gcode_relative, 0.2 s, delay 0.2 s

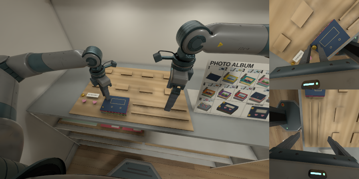R 447 -101 167, 1 0 -100, 99 -14 1, 128. L 486 240 59, 1 0 -100, -63 -77 0, 30. Base. Head 9 47. Camera 134 13 529, 67 10 -73, 15 -99 0

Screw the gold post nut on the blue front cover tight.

T2 G91 G1 X0.1 Y-0.6 Z-0.2 A0.0 B-0.1 C23.5 S29.7
